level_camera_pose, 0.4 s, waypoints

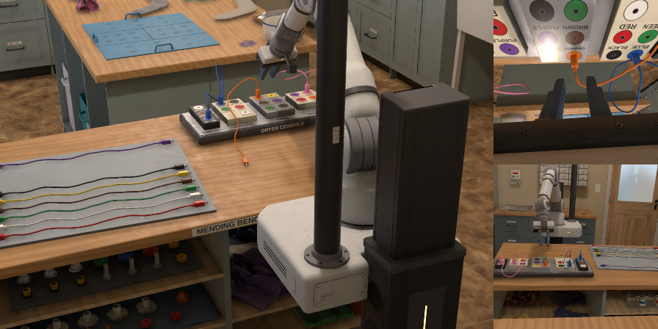R 44 783 2226, -29 79 53, -89 -1 -46, 26. Base. Camera 937, -1 44 90, 100 2 0
R511696806471579553411499454026 B500500500

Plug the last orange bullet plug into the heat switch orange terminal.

R512692793496594535401500489026
